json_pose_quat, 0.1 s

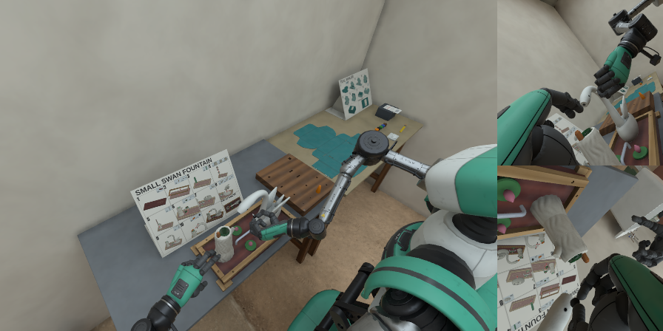R 486 183 200, 100 -5 -1, 3 86 -51, 0, tips 17 35 106, 19 55 109, 7 44 65, -10 42 58, -22 41 53. L 452 399 161, 19 -74 -64, -17 62 -77, 83, tips 15 2 125, 24 -96 126, 7 -96 125, -10 -41 66, -22 -39 59. Base. Camera 158 558 889, 51 -53 -67, -69 -72 4
{"right": {"position": [0.486, 0.183, 0.200], "rotation": [0.674, -0.171, 0.690, -0.201], "gripper": 0.000, "thumb": [0.017, 0.035, 0.106], "index": [0.019, 0.055, 0.109], "middle": [0.007, 0.044, 0.065], "ring": [-0.010, 0.042, 0.058], "little": [-0.022, 0.041, 0.053]}, "left": {"position": [0.452, 0.399, 0.161], "rotation": [0.052, -0.121, 0.898, -0.420], "gripper": 0.083, "thumb": [0.015, 0.002, 0.125], "index": [0.024, -0.096, 0.126], "middle": [0.007, -0.096, 0.125], "ring": [-0.010, -0.041, 0.066], "little": [-0.022, -0.039, 0.059]}, "base": [0.000, 0.000, 0.000]}

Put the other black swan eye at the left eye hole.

{"right": {"position": [0.504, 0.183, 0.201], "rotation": [0.678, -0.175, 0.685, -0.199], "gripper": 0.001, "thumb": [0.018, 0.039, 0.104], "index": [0.020, 0.051, 0.106]}, "left": {"position": [0.453, 0.398, 0.160], "rotation": [0.052, -0.121, 0.898, -0.421], "index": [0.024, -0.095, 0.126], "little": [-0.021, -0.039, 0.059]}}
